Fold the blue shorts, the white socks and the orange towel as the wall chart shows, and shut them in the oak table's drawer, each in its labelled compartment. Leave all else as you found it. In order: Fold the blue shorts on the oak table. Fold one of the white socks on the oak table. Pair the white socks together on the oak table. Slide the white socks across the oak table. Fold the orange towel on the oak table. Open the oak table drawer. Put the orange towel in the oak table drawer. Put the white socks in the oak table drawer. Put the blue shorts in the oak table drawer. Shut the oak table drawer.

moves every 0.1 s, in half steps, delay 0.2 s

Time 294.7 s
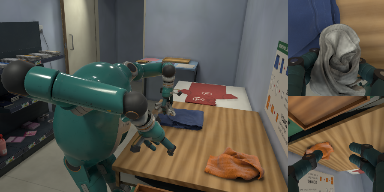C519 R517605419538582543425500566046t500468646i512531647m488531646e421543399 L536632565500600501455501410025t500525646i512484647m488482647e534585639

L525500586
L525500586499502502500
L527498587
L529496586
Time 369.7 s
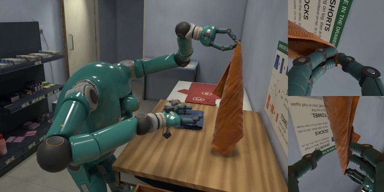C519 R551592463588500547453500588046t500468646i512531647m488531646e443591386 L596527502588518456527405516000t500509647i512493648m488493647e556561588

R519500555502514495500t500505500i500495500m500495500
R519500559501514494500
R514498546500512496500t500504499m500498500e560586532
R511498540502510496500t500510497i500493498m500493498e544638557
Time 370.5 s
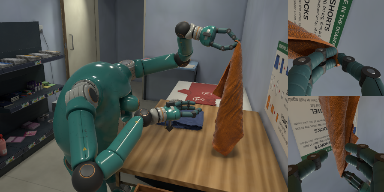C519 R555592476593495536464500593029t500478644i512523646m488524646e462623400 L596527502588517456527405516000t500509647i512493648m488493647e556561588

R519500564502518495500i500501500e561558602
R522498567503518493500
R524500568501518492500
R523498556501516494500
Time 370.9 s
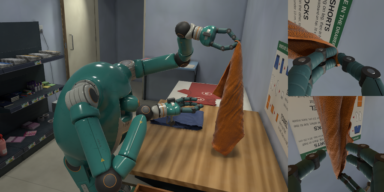C519 R560592489597490524476500597034t500474646i512525646m488525646e474641422 L596527502588517456527405516000t500509647i512493648m488493647e556561588

R523494541501514494500
R526492529501512494500
R527494528501512494500
R527494528501512494500
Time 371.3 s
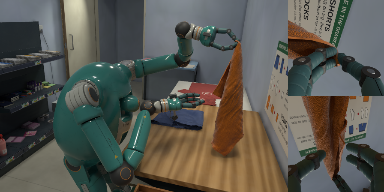C519 R564591500598485513487500599034t500474646i512525646m488525646e482647442 L596527502588518456527405516000t500509647i512493648m488493647e556561588

R501502503500500500500
hold
hold
hold
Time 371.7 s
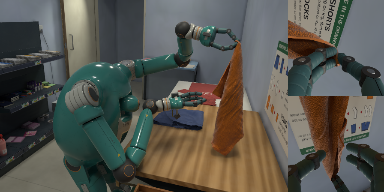C519 R567591502598483508492501600034t500474646i512525646m488525646e484647446 L596527502588518456527405516000t500509647i512493648m488493647e556561588

hold
R501500503500500500500
Re508490488
Re513484482
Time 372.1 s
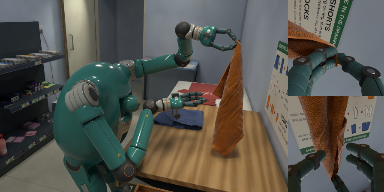C519 R567591502598483508492501600034t500474646i512525646m488525646e484647446 L596527502588518456527405516000t500509647i512493648m488493647e556561588

Re514482480
hold
R499500497
hold
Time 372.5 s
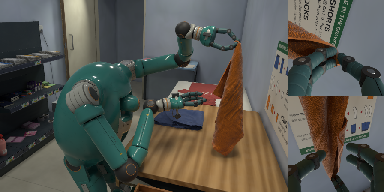C519 R567591503598483508492501600034t500474646i512525646m488525646e486645443 L596527503588518456527405516000t500509647i512493648m488493647e556561588

hold
R500500500
hold
hold
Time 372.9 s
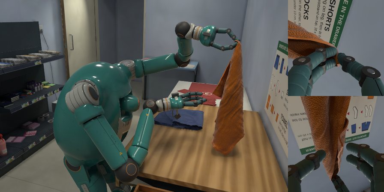C519 R567590502598483508492501600034t500474646i512525646m488525646e486645442 L596527502588517456527405516000t500509647i512493648m488493647e556561588

hold
hold
hold
hold
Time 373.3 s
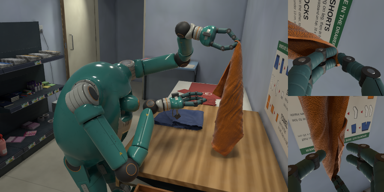C519 R567590502598483508492501600034t500474646i512525646m488525646e486645442 L596527502588517456527405516000t500509647i512493648m488493647e556561588

hold
hold
hold
hold
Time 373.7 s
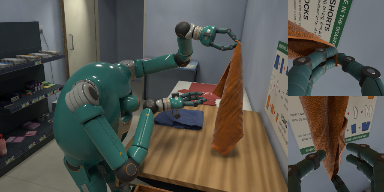C519 R567590502598483508492501600034t500474646i512525646m488525646e486645442 L596527502588517456527405516000t500509647i512493648m488493647e556561588

hold
hold
hold
Re516480479
Re534452454
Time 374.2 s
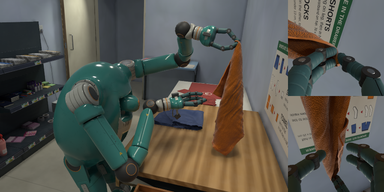C519 R567590502598483508492501600034t500474646i512525646m488525646e486645442 L596527502588517456527405516000t500509647i512493648m488493647e556561588

R500500500e543434443
Re544426447
R500502500e543422454
Re542418460
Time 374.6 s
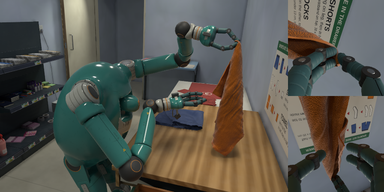C519 R567590503598482508492501600034t500474646i512525646m488525646e492636435 L596527502588517456527405516000t500509647i512493648m488493647e556561588

R501502498499500502500e539416467
Re538414475
Re535414481
Re529424489
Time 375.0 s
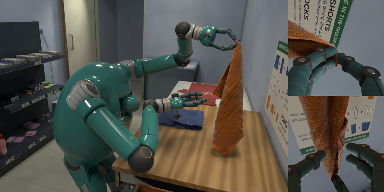C519 R567591502598482508492501600034t500474646i512525646m488525646e501619426 L596527502588518456527405516000t500509647i512493648m488493647e556561588

hold
hold
hold
hold
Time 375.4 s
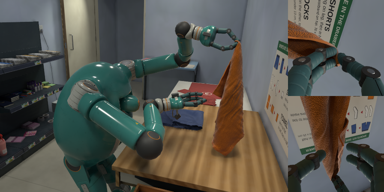C519 R567590502598482508492501600034t500474646i512525646m488525646e506605423 L596527502588517456527405516000t500509647i512493648m488493647e556561588

hold
hold
hold
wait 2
R510498511501504498500
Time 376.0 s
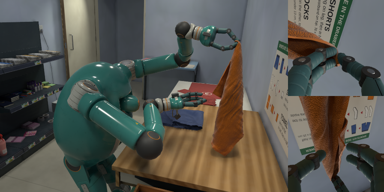C519 R567590502598483508492501600034t500474646i512525646m488525646e506605423 L596527502588517456527405516000t500509647i512493648m488493647e556561588

R521496522500510496500e524500539
R525494527500512496500e529500548
R523492526500510496500e525502546
R522496525502510496500e521506545
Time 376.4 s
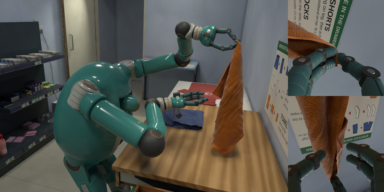C519 R569590505598481505495501600034t500474646i512525646m488525646e509606427 L596527502588518456527405516000t500509647i512493648m488493647e556561588

R522492525502510495500
R523494526500510496500
R522496523500510496500
R515496516
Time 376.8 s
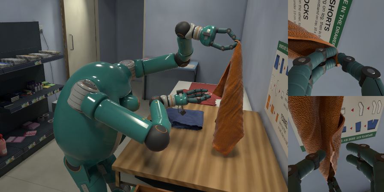C519 R575588511597477496504500600034t500474646i512525646m488525646e514606437 L596527502588517456527405516000t500509647i512493648m488493647e556561588

hold
hold
R498500499500500500500
hold
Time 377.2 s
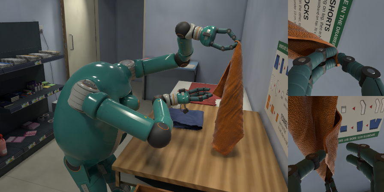C519 R577588513597476492508500600034t500474646i512525646m488525646e516606443 L596527502588518456527405516000t500509647i512493648m488493647e556561588

hold
hold
hold
hold
hold
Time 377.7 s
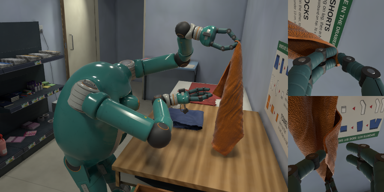C519 R577588513597476492508500600034t500474646i512525646m488525646e516606443 L596527502588518456527405516000t500509647i512493648m488493647e556561588

hold
hold
hold
hold
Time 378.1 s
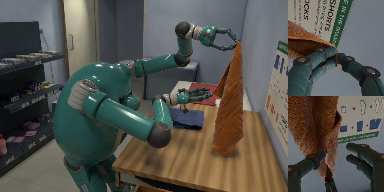C519 R577588513597476492508500600034t500474646i512525646m488525646e516606443 L596527502588518456527405516000t500509647i512493648m488493647e556561588

R507496494
R516492490
R518490489
R517492488
R517492488
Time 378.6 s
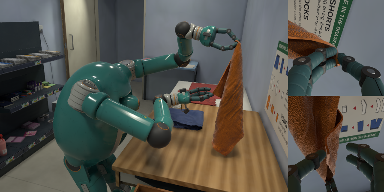C519 R579587512597476492508500600034t500474646i512525646m488525646e516606442 L596527502588517456527405516000t500509647i512493648m488493647e556561588

R517490488
R517490488
R517490488
R517492488e501486492
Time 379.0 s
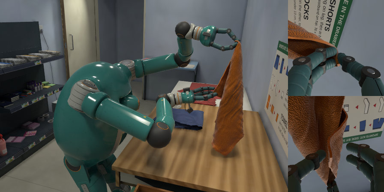C519 R582585509597476492508500600034t500474646i512525646m488525646e515604440 L596527502588518456527405516000t500509647i512493648m488493647e556561588

R516492490
R510496493
R503498497
hold
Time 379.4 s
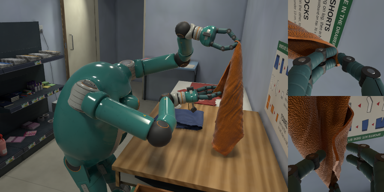C519 R586583507597476492508500600034t500474646i512525646m488525646e515602438 L596527502588518456527405516000t500509647i512493648m488493647e556561588

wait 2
R499500502t500504500i500496500m500496500
R498500504t500505500i500495500
Rt500505500m500496500
Rt500505500i500495500m500496500
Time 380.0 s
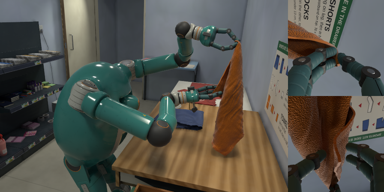C519 R586583507597476492508500600031t500476646i512524646m488524646e515602438 L596527502588518456527405516000t500509647i512493648m488493647e556561588

Rt500505500i500495500m500496500
Rt500505500i500495500m500496500
Rt500505500i500495500m500496500
Rt500505500i500495500m500496500
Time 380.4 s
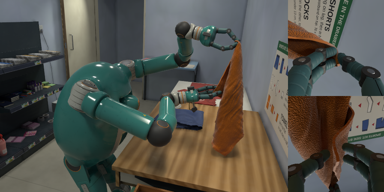C519 R586583507597476492508500600021t500481646i512519647m488520646e516602438 L596527502588518456527405516000t500509647i512493648m488493647e556561588

Rt500505500i500495500m500496500
Rt500505500i500495500m500496500
Rt500505500i500495500m500496500
Rt500505500i500495500m500496500
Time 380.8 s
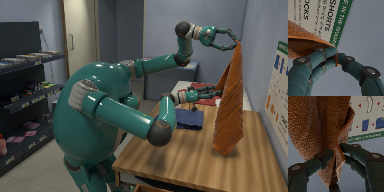C519 R586583507597476492508500600009t500487646i512513647m488515646e516602438 L596527502588518456527405516000t500509647i512493648m488493647e556561588

Rt500505500i500495500m500495500
Rt500505500i500495500m500495500
Rt500506499i500494499m500495500
Rt500506499i500493499m500495500
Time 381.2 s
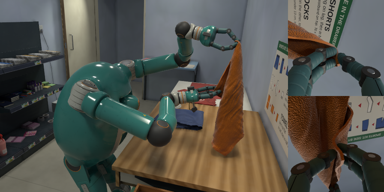C519 R586583507597476492508500600000t500493646i512508647m488510647e516602438 L596527502588518456527405516000t500509647i512493648m488493647e556561588

Rt500502499i500495499m500494500
Ri500497498m500493499
Rt500505498i500495498m500496499
Rt500515493i500488495m500491495
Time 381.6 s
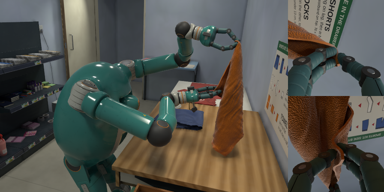C519 R586583507597476492508500600000t500492647i512507649m488507648e516602438 L596527502588518456527405516000t500509647i512493648m488493647e556561588

Rt500524487i500481491m500484491
Rt500529482i500477487m500479488
Ri500477488
hold
hold
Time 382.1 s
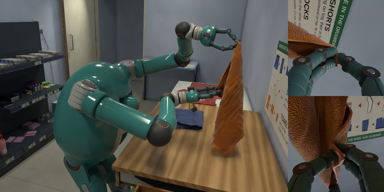C519 R586583507597476492508500600000t500494646i512506648m488506647e516602438 L596527502588518456527405516000t500509647i512493648m488493647e556561588

hold
hold
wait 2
R496496494497498501500 L498500504495510498500
R492490490 L496500509489520495500
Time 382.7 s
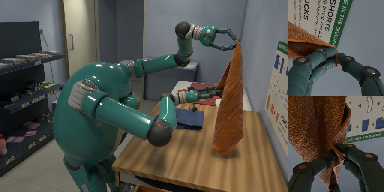C519 R586583507597476492508500600000t500495646i512506647m488505647e516602438 L596527502588518456527405516000t500509647i512493648m488493647e556561588

R490488489496496500500 L497500512485524493500
R490486489496494500500 L495498511485526493500
R491486485496494500500 L494500508485526493500
R491488485496496500500 L494500508485526493500
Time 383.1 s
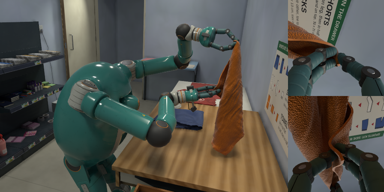C519 R585581505597476495506502600000t500495646i512506647m488505647e515601435 L595527504583512445526405519000t500509647i512493648m488493647e556566594

R491488487496496500500 L494500508485526493500
R490488489496494500500 L496498509485526493500
R490488489495494502500 L496498509485526493500
R491488487495496502500 L496500509485524493500
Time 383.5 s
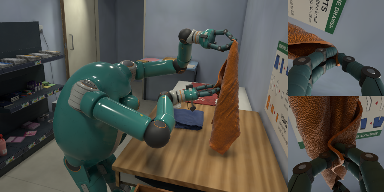C519 R583579502597476499503506600000t500495646i512506647m488505647e513598430 L594527505571501430525406524000t500509647i512493648m488493647e555575603

R491486487496496500500 L496500509485524493500
R491488487496494500500 L495500506485526493500
R491488487496494500500 L495500506485526493500
R491488487496494500500 L495500506485526493500e488516527
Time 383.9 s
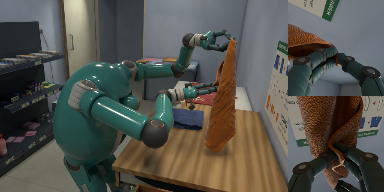C519 R581576500597477503499509600000t500495646i512506647m488505647e510595425 L593526507559491420526408529000t500509647i512493648m488493647e553583609

R491488487496496500500e487478476 L496500509485526493500e488510527
R491488487495496502500 L496500509485526495500
R491488487495496502500 L496498509485526495500
R491488487497494501500 L497498507485524493500
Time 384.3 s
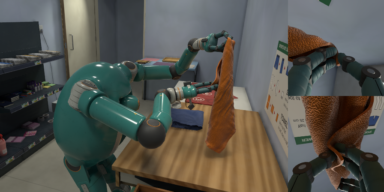C519 R579573497597478508495513599000t500495646i512506647m488505647e508592419 L591526509540478411527410534000t500509647i512493648m488493647e550587615

R491486487496494500500 L497498507485524493500
R493490486496496500500 L496498505487524494500
R495492491 L497498503491516496500
hold
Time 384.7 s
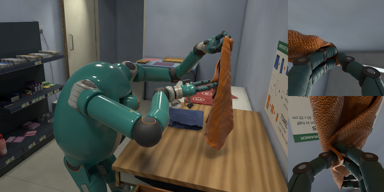C519 R577571495597479513491516598000t500495646i512506647m488505647e504588414 L590525511523467409530413539000t500509647i512493647m488493647e550594613

hold
hold
hold
hold
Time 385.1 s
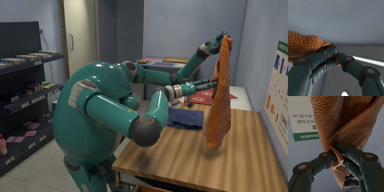C519 R576570494597479514490517598000t500495646i512506647m488505647e503587413 L590525511516463409531414541000t500509647i512493647m488493647e551600608

hold
hold
hold
hold
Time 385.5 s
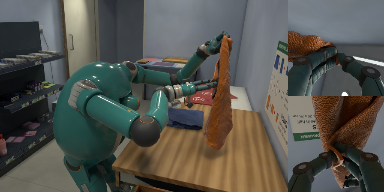C519 R576570494597479514490517598000t500495646i512506647m488505647e503587413 L590525511516463409532414540000t500509647i512493647m488493647e551600608

hold
hold
hold
hold
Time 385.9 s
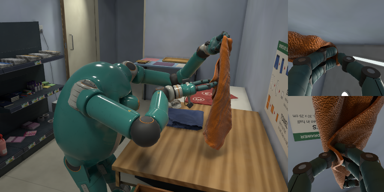C519 R576570494597479514490517598000t500495646i512506647m488505647e503587413 L590525511516463409531414540000t500509647i512493647m488493647e551600608

hold
hold
hold
hold
